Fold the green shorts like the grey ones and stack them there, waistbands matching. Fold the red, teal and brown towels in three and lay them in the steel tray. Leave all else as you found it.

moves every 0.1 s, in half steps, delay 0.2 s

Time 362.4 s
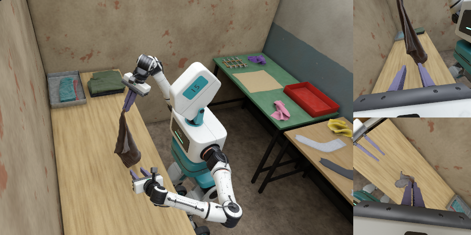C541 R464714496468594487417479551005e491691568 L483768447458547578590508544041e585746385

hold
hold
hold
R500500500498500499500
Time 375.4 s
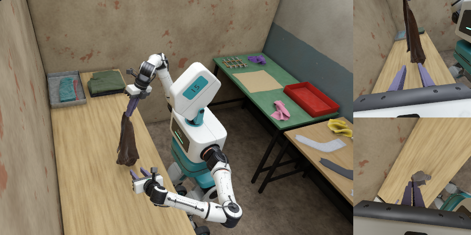C541 R467723498469594487565532569005e498688576 L483768447458547578589508544041e585746385

R502508501496510498500
R502508501498506499500
R500506500
Re491506501
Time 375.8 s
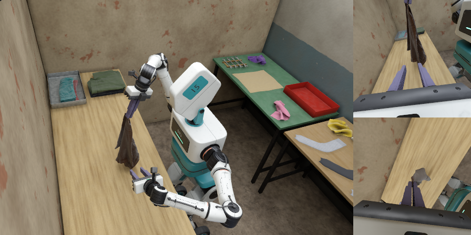C541 R467726498469594487573533560005e498688577 L483768447458547578589508544041e585746385

R500502500
hold
hold
hold
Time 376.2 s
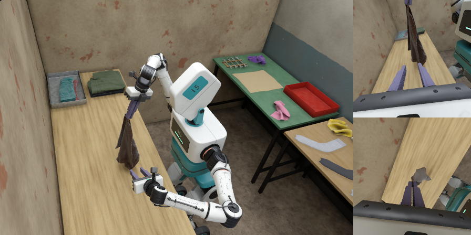C541 R467727498468594487573533560005e496689577 L483768447458547578589508544041e585746385

hold
hold
hold
hold
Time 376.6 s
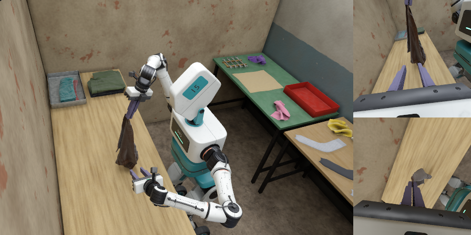C541 R467727498468594487573533560005e496689577 L483768447458547578589508544041e585746385

hold
hold
hold
hold
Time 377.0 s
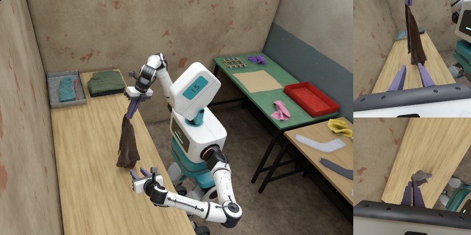C541 R467727498468594487573533560005e496689577 L483768447458547578589508544041e585746385

hold
L491504505500502500500
L482506512503504499497
L471510518504508500500e457514499
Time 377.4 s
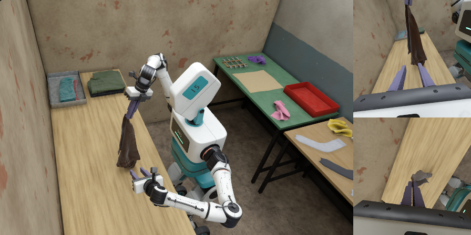C541 R467727498468594487573533560005e496689577 L483768448458547578590508544041e585746385

L460514522507510499500e441522501
L451520529508510497500e430526505
L446522536508510497500e422536510
L447522538509512499500e422546515
